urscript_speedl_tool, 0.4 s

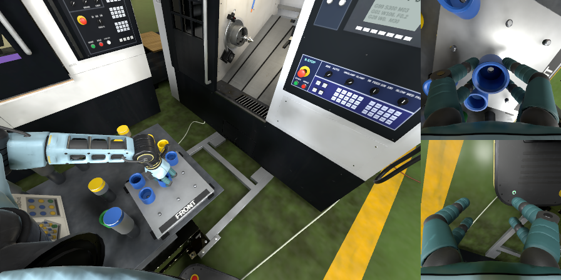R 234 999 -115, 0 100 0, -96 0 30, 63, tips 19 -40 131, 19 40 131, -19 40 131, -19 -40 131. L -185 612 335, 5 99 12, 90 1 -44, 33, tips 19 24 130, 19 -25 131, -19 -27 131, -19 27 131. Base. Head 17 49. Camera 1508, 0 75 66, 100 0 0

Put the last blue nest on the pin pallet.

speedl(in_tool([0.000, 0.000, 0.000, 0.00, 0.00, 0.00]), a=5) # right
rq_move(111) # right
set_thumb([0.000, 0.000, 0.000]) # right
set_index([0.000, 0.000, 0.000]) # right
set_middle([0.000, 0.000, 0.000]) # right
set_ring([0.000, 0.000, 0.000]) # right
speedl(in_tool([0.000, 0.000, 0.003, -0.02, 0.00, 0.00]), a=5) # left
rq_move(213) # left
set_thumb([0.000, 0.000, 0.000]) # left
set_index([0.000, 0.000, 0.000]) # left
set_middle([0.000, 0.000, 0.000]) # left
set_ring([0.000, 0.000, 0.000]) # left
set_base([0.000, 0.000, 0.000])
set_head([0.00, 0.00])
